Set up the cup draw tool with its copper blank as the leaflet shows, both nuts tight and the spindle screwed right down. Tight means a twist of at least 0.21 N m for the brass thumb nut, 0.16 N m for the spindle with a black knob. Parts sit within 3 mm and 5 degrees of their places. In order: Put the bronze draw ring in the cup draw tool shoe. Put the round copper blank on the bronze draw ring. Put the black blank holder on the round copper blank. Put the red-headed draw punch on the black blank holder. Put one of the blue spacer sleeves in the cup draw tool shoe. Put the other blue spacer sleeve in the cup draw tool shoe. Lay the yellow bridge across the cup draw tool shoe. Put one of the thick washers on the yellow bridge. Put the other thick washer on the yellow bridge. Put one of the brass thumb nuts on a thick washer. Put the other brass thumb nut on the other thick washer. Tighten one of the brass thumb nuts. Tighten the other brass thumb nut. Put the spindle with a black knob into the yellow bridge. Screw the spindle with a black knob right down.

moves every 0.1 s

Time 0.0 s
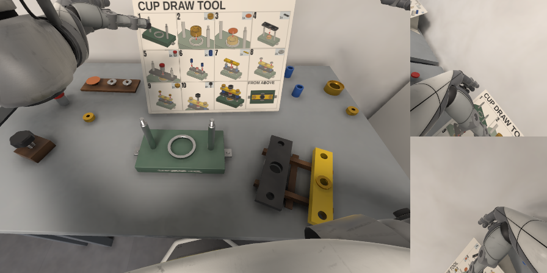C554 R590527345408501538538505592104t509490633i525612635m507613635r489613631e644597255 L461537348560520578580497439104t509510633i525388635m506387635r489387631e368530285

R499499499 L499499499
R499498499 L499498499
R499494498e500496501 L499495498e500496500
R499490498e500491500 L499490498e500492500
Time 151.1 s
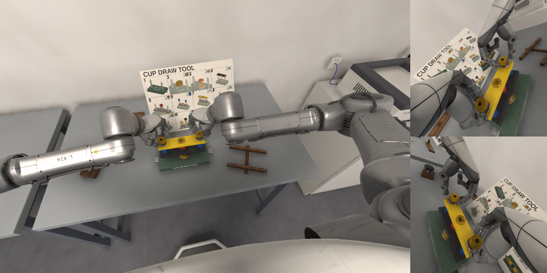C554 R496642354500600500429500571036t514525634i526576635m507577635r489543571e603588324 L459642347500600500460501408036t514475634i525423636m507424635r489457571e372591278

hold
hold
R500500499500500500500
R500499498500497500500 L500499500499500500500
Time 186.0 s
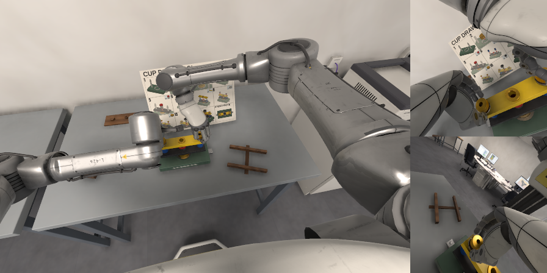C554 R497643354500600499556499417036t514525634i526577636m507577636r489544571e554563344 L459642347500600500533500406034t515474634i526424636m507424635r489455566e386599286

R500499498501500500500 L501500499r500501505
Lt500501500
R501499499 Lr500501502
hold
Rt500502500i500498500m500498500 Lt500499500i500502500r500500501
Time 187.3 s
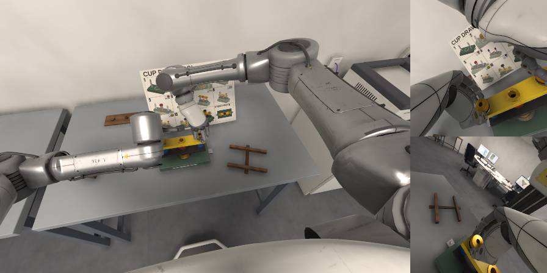C554 R497643354500600500556500417025t515529634i526569636m507570636r489544570e554563344 L459643347500600500534500406028t515474634i526429636m507431636r489456571e386599287

Rt502519495r500500497 Lt501494499i499505499m500503499r500500499
Rt502518495i498491497r500500497 Lt501489498i499507499m500504498r500500497
Rt501518495r500500497 Lt501487497i499508498m500506497r500500497
R501499499500501500500t501518496r500500497 L501499498500502500500t501488497r500500497
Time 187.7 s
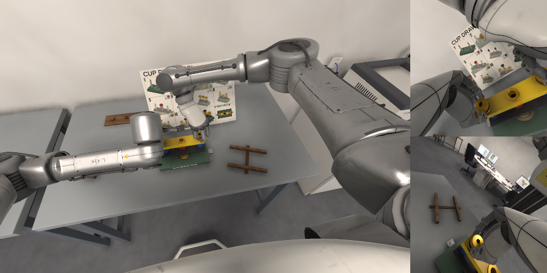C554 R497643354500600500556500417024t515529634i525569635m506570635r489544566e554563344 L459643347500600500533500406024t515471634i526430636m507433635r489456568e386599287

R501499499500518500500t501518496r500501497 L501499499500519500500t501488497r500500497
R501499498500540500500t501515496i499492498m500492497r500501497e522504500 L501499499500540500500t501488497r500500497e467471487
R501499498500554501500t501517495r500501497 L501499499500553499500t501486497i499509497m499506498r500500497
R501499499500557501500t501518495i499491497m500491497e542502497 L501499498500557499500t501485496i498510497m499507497r500499497
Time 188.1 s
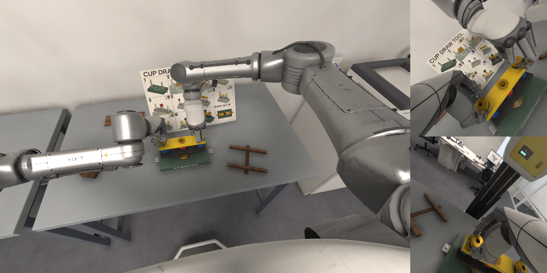C554 R497643354501600500502500400023t515530634i526569636m506570635r489545562e563564343 L459643347499600500477499403024t515471634i526430636m506433635r489456564e376590283

R502499499500557501500t501518495r500501498 L501499497500557499500t501484496r500499497
R502499499500557501500t501517495e550496492 L501499497499557499500t501485496i498511497r500499497
R502499499500551501500t501517495r500501499 L501499497499550499500t500486496r500499498
R502499499500542502500t501517495 L500499497499542498500t500486496
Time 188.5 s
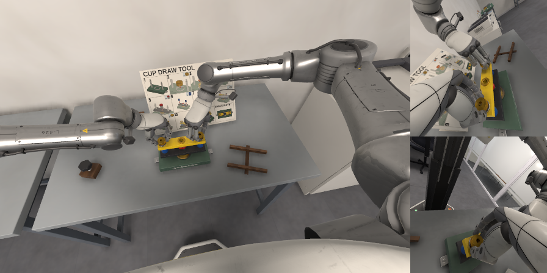C554 R497643354501600500438501421023t515530634i526569635m507570636r489546560e582562340 L459643347498600500420499440023t515470634i525429636m506432635r489455561e369568285

R502499499500537502500t500516495e529492492 L499499497499537499500t500486496r500498499
R502499500500536501500t500516495 L498499498499535500500t500486496
R502499500501537500500t500516495i498490497 L499499497499535500500t500486496e518492519
R501500500501537500500t500515496 L499499497499537500500t499487497i499514496
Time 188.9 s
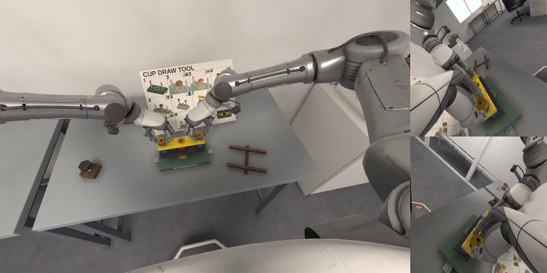C554 R496644354501600500405501470023t516532633i526571636m507572636r489546560e592557337 L459644347500600501400500494023t515469633i526428636m506431635r489453560e374554294

R501500499501537501500t500514496i498488497m500489496e523503490 L499499496499538500500t499487497
R500500498501537501500t500514496e528540483 L499499496499538500500t499487497i498513496m500509497
R501499498501537501500t500515496e527559478 L499499496499538501500t499487496
R502500498501542500500t500516496i498490497 L499499497499542501500t499487496
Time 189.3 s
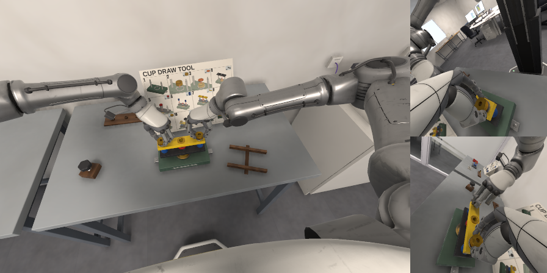C554 R496643354501600499401501516023t515531634i527570636m507571636r489546560e603567331 L459643347501600501409500541023t515470634i526429636m506432635r489453560e382560300

R501500498501550500500t500516496 L498499497499550501500t499486496e542509528
R500500499502556500500t500515496i497489497 L497499497499555501500t499486496
R500500499502557500500t500515496 L497499497500557502500t499486496m501508497e548502527
R500499499502557500500t500515496 L497499498500557502500t499486496
